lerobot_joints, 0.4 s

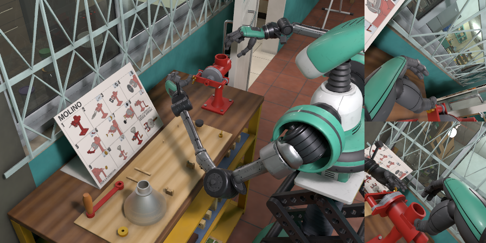R joints 63 80 -41 124 92 -31 2, 517 -177 284, 46 39 -80, 61 52 60, 50, tips 15 15 124, 24 79 125, 6 80 125, -10 40 66, -21 39 59. L joints 47 25 -34 90 71 -29 71, 644 -2 200, 12 -99 0, -98 -12 17, 49, tips 16 -15 124, 23 -80 125, 6 -80 125, -10 -40 66, -22 -39 59. Torso joints 240. Base. Camera -166 1081 1024, 47 -63 -62, -80 -60 0
{"right_j1.pos": 63.2, "right_j2.pos": 80.3, "right_j3.pos": -41.2, "right_j4.pos": 123.5, "right_j5.pos": 91.8, "right_j6.pos": -31.2, "right_j7.pos": 1.8, "right_grip.pos": 52, "right_thumb_x.pos": 15.1, "right_thumb_y.pos": 14.5, "right_thumb_z.pos": 123.9, "right_index_x.pos": 23.6, "right_index_y.pos": 79.0, "right_index_z.pos": 125.1, "right_middle_x.pos": 6.2, "right_middle_y.pos": 79.6, "right_middle_z.pos": 124.8, "right_ring_x.pos": -9.9, "right_ring_y.pos": 40.3, "right_ring_z.pos": 66.4, "right_little_x.pos": -21.3, "right_little_y.pos": 39.2, "right_little_z.pos": 59.2, "left_j1.pos": 46.5, "left_j2.pos": 25.2, "left_j3.pos": -33.8, "left_j4.pos": 90.2, "left_j5.pos": 70.8, "left_j6.pos": -29.3, "left_j7.pos": 70.6, "left_grip.pos": 51, "left_thumb_x.pos": 16.1, "left_thumb_y.pos": -15.4, "left_thumb_z.pos": 124.1, "left_index_x.pos": 23.2, "left_index_y.pos": -79.6, "left_index_z.pos": 124.9, "left_middle_x.pos": 5.9, "left_middle_y.pos": -79.6, "left_middle_z.pos": 124.9, "left_ring_x.pos": -9.7, "left_ring_y.pos": -39.9, "left_ring_z.pos": 66.0, "left_little_x.pos": -21.5, "left_little_y.pos": -39.4, "left_little_z.pos": 59.3, "t1.pos": 239.7, "forward.pos": 0.0, "left.pos": 0.0, "turn_left.pos": 0.0}

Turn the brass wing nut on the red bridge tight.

{"right_j1.pos": 63.1, "right_j2.pos": 80.5, "right_j3.pos": -41.2, "right_j4.pos": 123.6, "right_j5.pos": 91.9, "right_j6.pos": -31.1, "right_j7.pos": 1.7, "right_grip.pos": 52, "right_thumb_x.pos": 15.3, "right_thumb_y.pos": 14.2, "right_thumb_z.pos": 124.0, "right_index_x.pos": 23.6, "right_index_y.pos": 79.3, "right_index_z.pos": 125.1, "right_middle_x.pos": 6.2, "right_middle_y.pos": 79.8, "right_middle_z.pos": 124.9, "right_ring_x.pos": -9.9, "right_ring_y.pos": 40.4, "right_ring_z.pos": 66.6, "right_little_x.pos": -21.1, "right_little_y.pos": 39.2, "right_little_z.pos": 59.0, "left_j1.pos": 45.7, "left_j2.pos": 25.6, "left_j3.pos": -33.7, "left_j4.pos": 91.9, "left_j5.pos": 69.1, "left_j6.pos": -29.5, "left_j7.pos": 72.4, "left_grip.pos": 57, "left_thumb_x.pos": 15.3, "left_thumb_y.pos": -9.5, "left_thumb_z.pos": 125.1, "left_index_x.pos": 23.2, "left_index_y.pos": -79.9, "left_index_z.pos": 124.9, "left_middle_x.pos": 5.9, "left_middle_y.pos": -79.7, "left_middle_z.pos": 124.9, "left_ring_x.pos": -9.7, "left_ring_y.pos": -40.0, "left_ring_z.pos": 66.1, "left_little_x.pos": -21.4, "left_little_y.pos": -39.4, "left_little_z.pos": 59.3, "t1.pos": 239.7, "forward.pos": 0.0, "left.pos": 0.0, "turn_left.pos": 0.0}
